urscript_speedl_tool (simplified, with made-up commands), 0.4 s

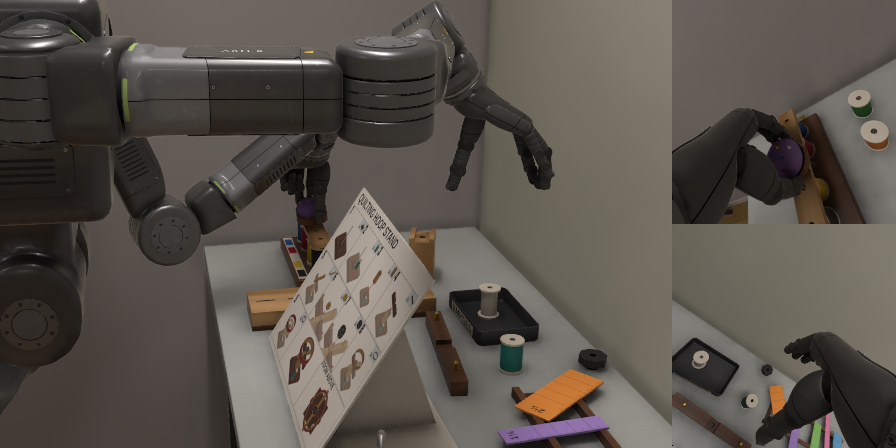R 212 372 1208, 0 100 0, 98 0 20, 96, tips 15 -12 123, 21 106 124, 4 106 125, -13 107 122, -28 104 102. L -44 530 1550, 0 100 0, 33 0 -94, 45, tips 17 -17 125, 24 -77 125, 6 -78 125, -10 -43 56, -22 -42 51. Base. Camera 638, 0 34 94, 100 0 0

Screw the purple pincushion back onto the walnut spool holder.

right: speedl(in_tool([0.000, -0.001, 0.000, 0.00, 0.00, 0.00]), a=5)
right: rq_move(0)
right: set_thumb([0.000, 0.000, 0.000])
right: set_index([0.000, 0.000, 0.000])
right: set_middle([0.000, 0.000, 0.000])
right: set_ring([0.000, 0.000, 0.000])
right: set_little([0.000, 0.000, 0.000])
left: speedl(in_tool([0.005, 0.000, 0.000, 0.00, 0.00, 0.00]), a=5)
left: rq_move(174)
left: set_thumb([-0.003, 0.001, -0.002])
left: set_index([0.000, 0.000, 0.000])
left: set_middle([0.000, 0.000, 0.000])
left: set_ring([0.000, 0.000, 0.000])
left: set_little([0.000, 0.000, 0.000])
set_base([0.000, 0.000, 0.000])
